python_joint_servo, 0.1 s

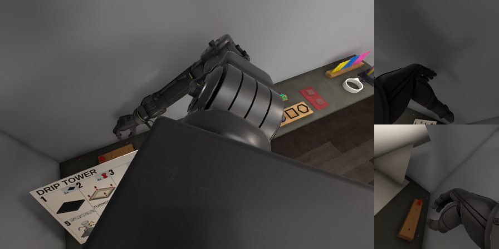R joints 21 66 -68 91 28 5 28, 441 -295 142, 25 17 -95, 78 55 30, 25, tips 13 21 104, 20 58 105, 5 59 105, -8 33 55, -18 32 49. L joints 159 12 -124 118 -81 76 7, 469 52 662, 71 -27 -64, -20 -96 19, 81, tips 13 10 103, 18 -89 104, 3 -90 105, -11 -90 102, -24 -88 86. Torso joints 918. Base. Head -69 59. Camera 77 -65 812, 19 -48 -86, -93 -36 0
right.servo_j([0.362, 1.148, -1.181, 1.596, 0.486, 0.094, 0.496])
right.gripper.move(0.025)
right.move_thumb(0.013, 0.021, 0.104)
right.move_index(0.020, 0.058, 0.105)
right.move_middle(0.005, 0.059, 0.105)
right.move_ring(-0.008, 0.033, 0.055)
right.move_little(-0.018, 0.032, 0.049)
left.servo_j([2.774, 0.216, -2.165, 2.064, -1.408, 1.329, 0.117])
left.gripper.move(0.081)
left.move_thumb(0.013, 0.010, 0.103)
left.move_index(0.018, -0.089, 0.104)
left.move_middle(0.003, -0.090, 0.105)
left.move_ring(-0.011, -0.090, 0.102)
left.move_little(-0.024, -0.088, 0.086)
torso.move(0.918)
base.move(0.000, 0.000, 0.000)
head.move(-1.198, 1.031)

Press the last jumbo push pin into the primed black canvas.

right.servo_j([0.736, 0.976, -1.539, 1.489, 0.541, -0.105, 0.591])
right.move_thumb(0.013, 0.020, 0.104)
right.move_middle(0.005, 0.058, 0.105)
right.move_little(-0.017, 0.032, 0.050)
head.move(-1.196, 1.031)
